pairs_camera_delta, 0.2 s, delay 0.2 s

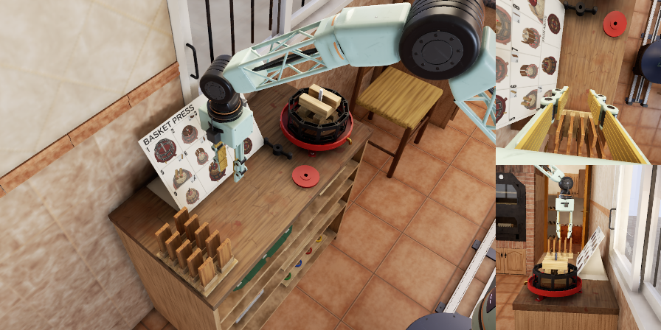R -52 10 1246, 2 62 79, 77 49 -41, 49. Camera 2051, -1 -62 -78

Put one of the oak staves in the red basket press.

position x=-67 y=+66 z=-40 rotation rx=-0.5 ry=-0.6 rz=+0.6 grip=-15
